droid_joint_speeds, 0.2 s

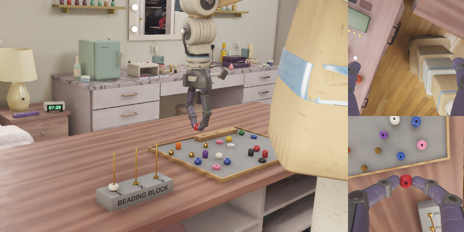R joints 99 53 -115 104 -74 0 2, 355 -389 125, -3 -4 -100, -74 67 -1, 15, tips 0 -16 145, 0 15 146. L joints 124 23 -123 79 -79 34 -131, 454 280 307, 0 0 -100, 0 -100 0, 126, tips 0 75 146, 0 -74 147. Torso joints 633. Base. Camera 55 604 410, 33 -91 -25, -93 -35 4

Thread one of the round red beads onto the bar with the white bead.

[0.24, -0.77, -0.24, 0.10, 0.18, 0.08, -0.37, 1.00, 0.000, 0.000, 0.000, 0.000, 0.000, 0.000, 0.00, 0.00, 0.00, 0.00, 0.00, 0.00, 0.00, 0.00, 0.000, 0.000, 0.000, 0.000, 0.000, 0.000, -0.001, 0.000, 0.000, 0.00]
